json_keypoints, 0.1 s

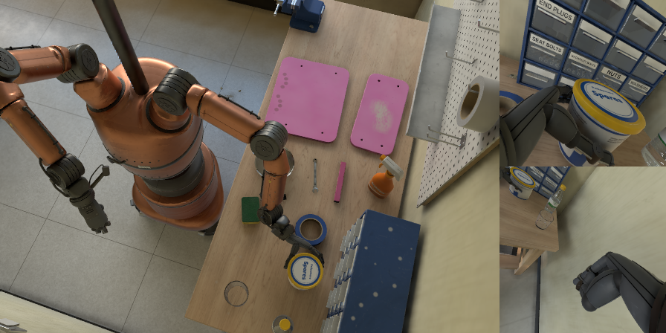R 462 118 320, -1 0 -100, 71 70 -1, 0, tips 18 37 67, 14 40 105, 5 36 63, -8 34 56. L 359 705 64, 90 32 -28, 34 -94 0, 81, tips 13 22 97, 18 -99 98, 3 -100 99, -11 -100 96. Camera 643 626 1519, -37 -13 -92, -31 95 -1
{"right": {"points": [462.8, 117.8, 440.1, 454.9, 110.6, 320.2, 469.2, 124.6, 320.0], "thumb": [18.0, 37.1, 67.3], "index": [14.5, 39.9, 104.5], "middle": [5.2, 36.3, 62.5], "ring": [-8.2, 33.6, 55.6]}, "left": {"points": [250.3, 666.3, 97.6, 375.8, 658.0, 64.5, 341.7, 752.6, 64.0], "thumb": [13.1, 21.6, 96.8], "index": [17.9, -99.5, 98.1], "middle": [3.1, -99.7, 99.4], "ring": [-10.6, -99.9, 96.1]}}

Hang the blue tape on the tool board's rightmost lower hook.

{"right": {"points": [462.6, 117.6, 440.4, 454.7, 110.4, 320.5, 469.0, 124.4, 320.4], "thumb": [18.4, 37.7, 67.8], "index": [14.0, 40.7, 105.1], "middle": [4.8, 36.1, 62.0], "ring": [-7.9, 33.5, 55.8]}, "left": {"points": [227.7, 658.7, 106.1, 352.9, 650.3, 71.8, 318.8, 745.0, 71.5], "thumb": [13.2, 10.8, 103.4], "index": [17.9, -87.5, 105.1], "middle": [3.1, -87.7, 105.4], "ring": [-10.6, -89.8, 102.3]}}
